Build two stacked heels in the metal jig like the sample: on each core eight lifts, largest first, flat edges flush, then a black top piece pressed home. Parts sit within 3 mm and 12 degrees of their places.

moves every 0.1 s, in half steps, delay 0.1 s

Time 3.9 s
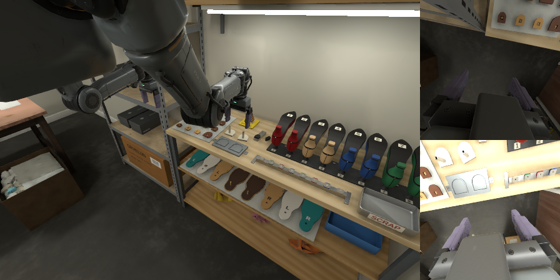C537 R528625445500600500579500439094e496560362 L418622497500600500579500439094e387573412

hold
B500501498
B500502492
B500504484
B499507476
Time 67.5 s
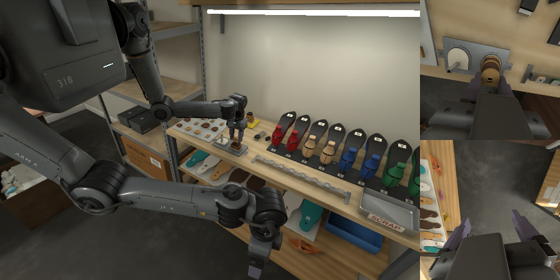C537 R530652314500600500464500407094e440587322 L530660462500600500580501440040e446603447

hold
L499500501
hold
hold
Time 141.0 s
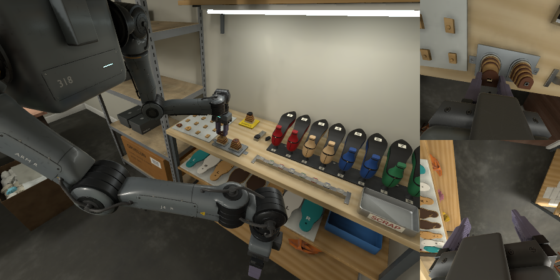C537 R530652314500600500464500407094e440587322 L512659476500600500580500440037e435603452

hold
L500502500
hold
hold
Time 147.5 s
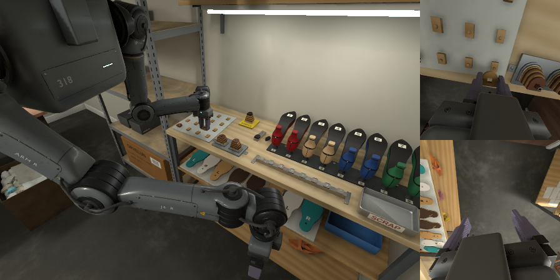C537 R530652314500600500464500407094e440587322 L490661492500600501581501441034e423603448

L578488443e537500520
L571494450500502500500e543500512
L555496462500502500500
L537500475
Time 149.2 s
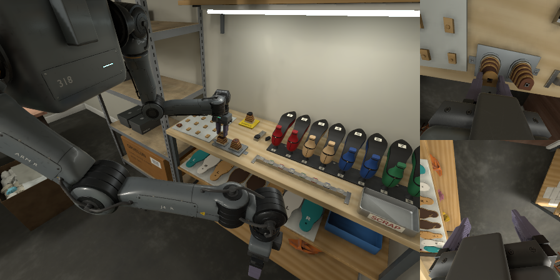C537 R530652314500600500464500407094e440587322 L512660476500600500580500440034e435603452

hold
L500502500
L500500500
hold
L500502500
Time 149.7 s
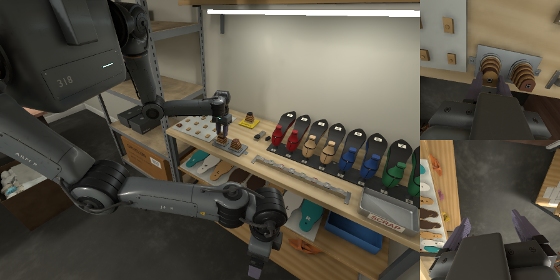C537 R530652314500600500464500407094e440587322 L512661476500600500580500440034e435603451

L500510500
L500516500
L500512500
hold
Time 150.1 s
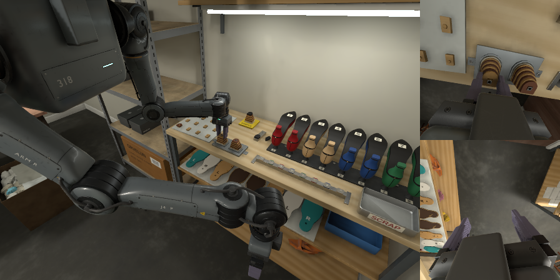C537 R530652314500600500464500407094e440587322 L512663476500600500580500440034e436604448

hold
L500502500500500500511
hold
hold
hold
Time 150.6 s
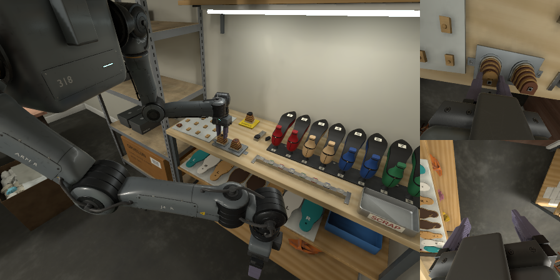C537 R530652314500600500464500407094e440587322 L512663476500600500580500440038e436604447

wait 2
L500498500
L500488500
L499478501
L487474509
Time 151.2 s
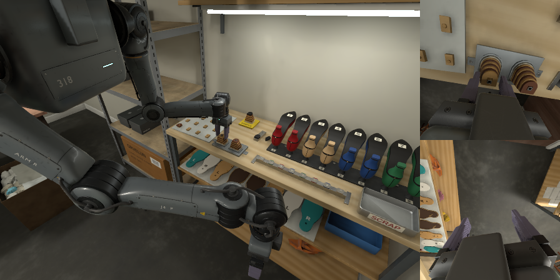C537 R530652314500600500464500407094e440587322 L512662476500600500580500440045e436604448

L473476521
L450488537
L431498551
L420506558500498500500e457500479
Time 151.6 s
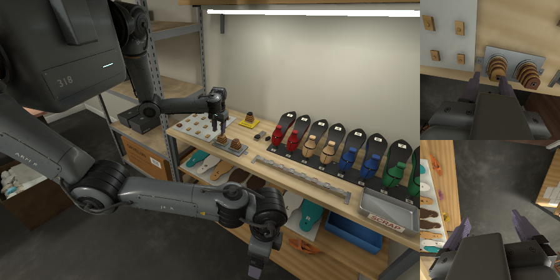C537 R530652314500600500464500407094e440587322 L506658481500600500580500440045e429603454

L417510561e468500473
L419510559500498500500
L419512559
L420512561500498500500
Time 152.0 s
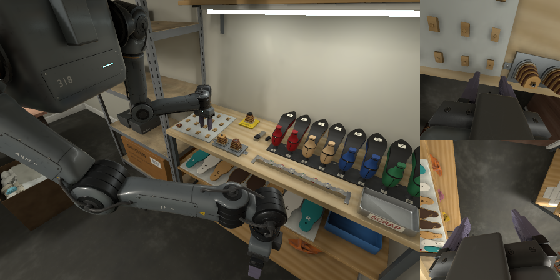C537 R530652314500600500464500407094e440587322 L488659494500600500581500441045e422603447

L420512561
L420512561501498501500
L419512559
L419512559501498501500
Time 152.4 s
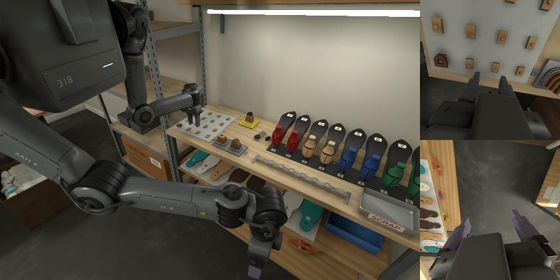C537 R530652314500600500464500407094e440587322 L470662507500600500581499442045e423603439

L420512558
L428510554500498500500
L438508548
L456512534
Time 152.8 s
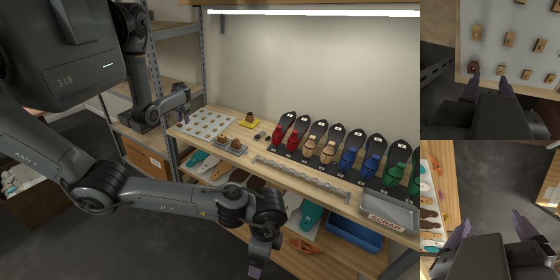C537 R530652314500600500464500407094e440587322 L452665520500600499582499443045e430604440

L473516521
L490518509
L499516501
hold
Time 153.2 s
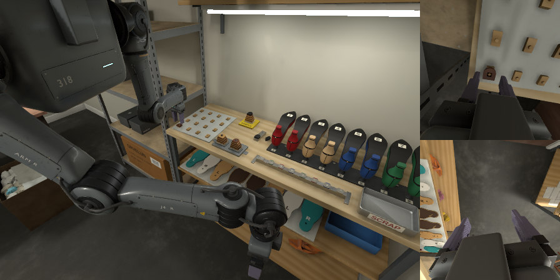C537 R530652314500600500464500407094e440587322 L445668525501600499582499443045e434604442

L500502500
hold
hold
L500508500
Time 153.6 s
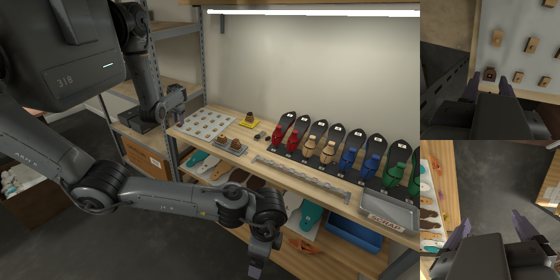C537 R530652314500600500464500407094e440587322 L445669525500600500582500443045e436604442

L500518500
L500522500
L501518501
L500510500
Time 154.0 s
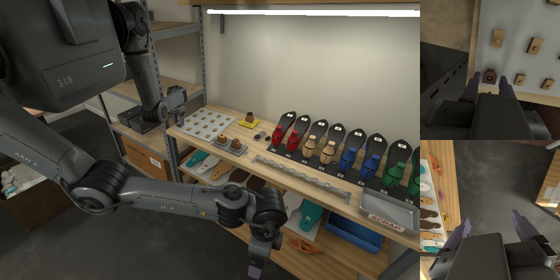C537 R530652314500600500464500407094e440587322 L445672525500600500582499443045e439604441

hold
hold
hold
L500500500501500501460
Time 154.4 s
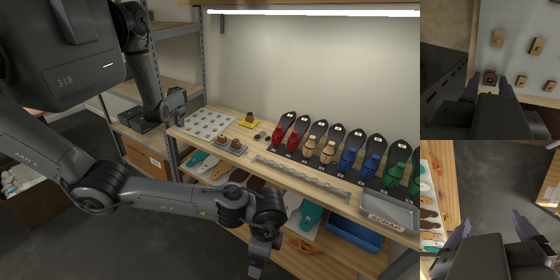C537 R530652314500600500464500407094e440587322 L445673525500600500582500443045e440604441

L500500500501500501460
L500500500500500500460
hold
L501500501500500500465
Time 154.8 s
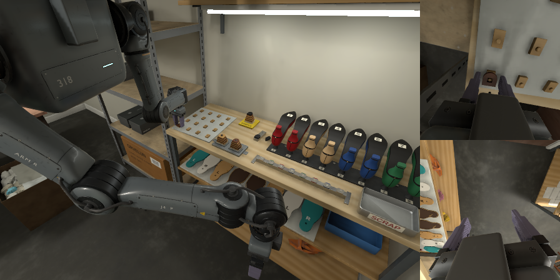C537 R530652314500600500464500407094e440587322 L445673525500600500582500443035e440604441

hold
L500498500
L500488500
L501478499
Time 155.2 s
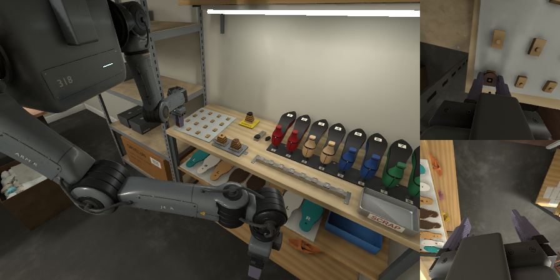C537 R530652314500600500464500407094e440587322 L446673525500600500582500443031e439604441

L509472492
L524470481
L547476463
L569484449e471500488
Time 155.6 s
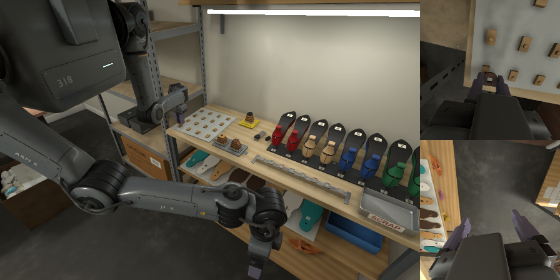C537 R530652314500600500464500407094e440587322 L449667523499600500582501443031e433604440

L580488442e472500496
L581486441499502499500e470498503
L580486442
L580486442499502499500
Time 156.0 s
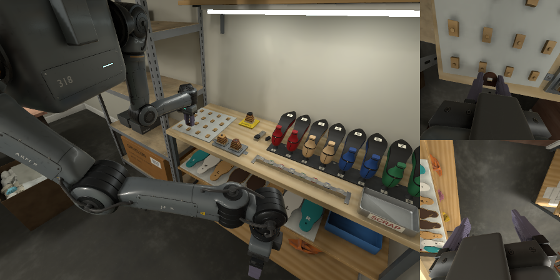C537 R530652314500600500464500407094e440587322 L467664510500600500582501442031e426604439

L581484441
L581484441500502500500
L581486441
L581486441499502499500
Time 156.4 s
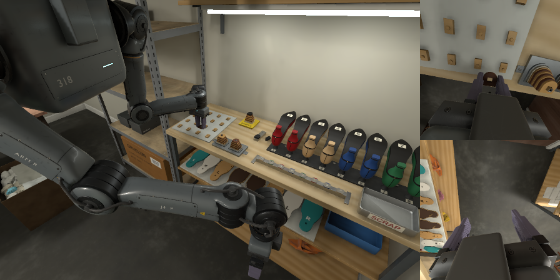C537 R530652314500600500464500407094e440587322 L485660496499600501581501441031e421603445

L581488441
L580490442499502499500
L574494447
L563498454500502500500
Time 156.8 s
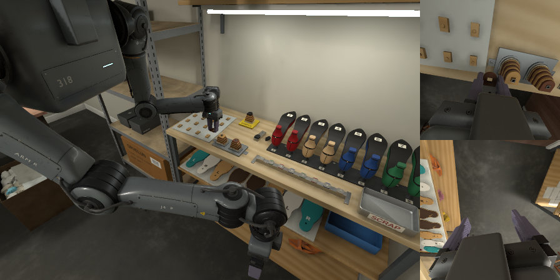C537 R530652314500600500464500407094e440587322 L502658483500600500580500440031e426603453

L549500464
L534502478
L516504488
L504508496
